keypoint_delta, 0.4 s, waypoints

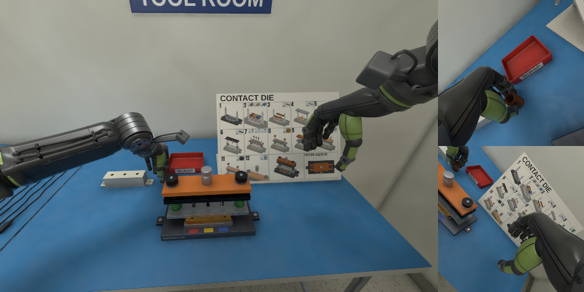R 207 197 305, 1 100 -1, -36 1 93, 60, tips 15 9 124, 21 84 125, 4 84 125, -12 85 121, -27 87 109. L -176 370 460, 0 100 -1, 6 -1 -100, 18, tips 15 -29 124, 21 -63 126, 4 -61 125, -13 -56 122, -28 -58 110. Base. Camera 425, 0 51 86, 100 0 0

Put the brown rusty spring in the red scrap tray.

R501501500501499496498499505t500500500i500500500m500500500r500500500l500500500 L544476580499501515501500485t502480494i499513495m500504498r500499500l500499500 B500500500
